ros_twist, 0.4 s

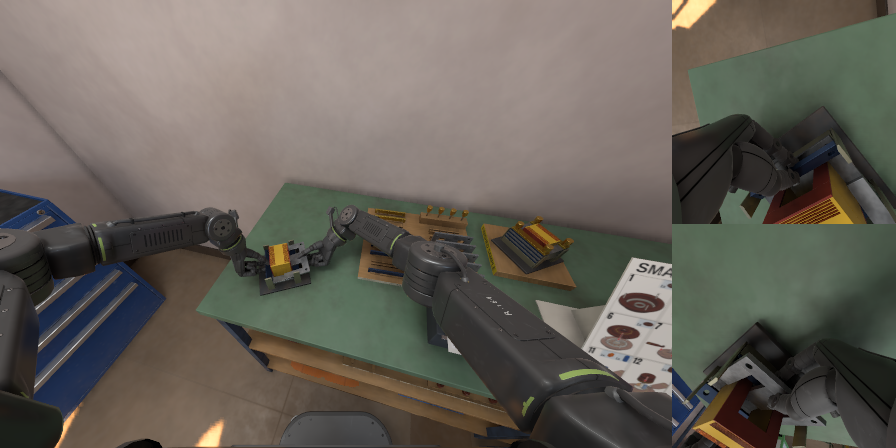R 537 108 896, -37 93 -7, -3 -9 -100, 0, tips 14 32 105, 22 44 105, 6 46 105, -9 36 47, -18 35 42. L 510 210 900, 18 -74 -64, 31 -58 75, 0, tips 13 -32 105, 21 -44 106, 5 -47 105, -8 -36 47, -18 -35 43. Base. Head 0 46. Camera 136 2 1462, 69 0 -72, 0 -100 0

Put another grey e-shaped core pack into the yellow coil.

right_twist: {linear: {x: -0.001, y: 0.001, z: -0.003}, angular: {x: -0.18, y: -0.09, z: -0.04}}
right_gripper: {position: 0.002}
right_thumb: {thumb_x: -0.005, thumb_y: -0.049, thumb_z: 0.018}
right_index: {index_x: 0.011, index_y: 0.030, index_z: 0.013}
right_middle: {middle_x: 0.001, middle_y: 0.023, middle_z: 0.012}
right_ring: {ring_x: 0.000, ring_y: 0.000, ring_z: 0.000}
right_little: {little_x: 0.000, little_y: 0.000, little_z: 0.000}
left_twist: {linear: {x: -0.002, y: 0.003, z: 0.006}, angular: {x: 0.00, y: 0.00, z: 0.00}}
left_gripper: {position: 0.002}
left_thumb: {thumb_x: -0.012, thumb_y: 0.049, thumb_z: 0.018}
left_index: {index_x: 0.006, index_y: -0.019, index_z: 0.010}
left_middle: {middle_x: 0.002, middle_y: -0.024, middle_z: 0.010}
left_ring: {ring_x: 0.000, ring_y: 0.000, ring_z: 0.000}
left_little: {little_x: 0.000, little_y: 0.000, little_z: 0.000}
cmd_vel: {linear: {x: 0.000, y: 0.000}, angular: {z: 0.000}}
head: {pan: 0.00, tilt: 0.00}
